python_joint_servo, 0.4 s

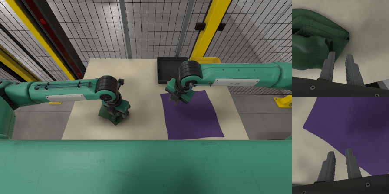R joints 76 45 -93 130 -109 82 -56, 421 -135 914, 6 8 -100, -61 -79 -10, 20. L joints 61 43 -86 132 67 -88 63, 367 121 873, -5 -8 -100, -42 -90 9, 20. Torso joints 663. Base. Head 0 58. Camera 123 0 1439, 52 0 -85, 0 -100 0
right.servo_j([1.331, 0.781, -1.630, 2.266, -1.904, 1.428, -0.981])
right.gripper.move(0.020)
left.servo_j([1.065, 0.745, -1.495, 2.297, 1.161, -1.536, 1.093])
left.gripper.move(0.020)
torso.move(0.663)
base.move(0.000, 0.000, 0.000)
head.move(0.001, 1.021)

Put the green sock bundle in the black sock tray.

left.servo_j([1.077, 0.741, -1.482, 2.307, 1.183, -1.550, 1.103])
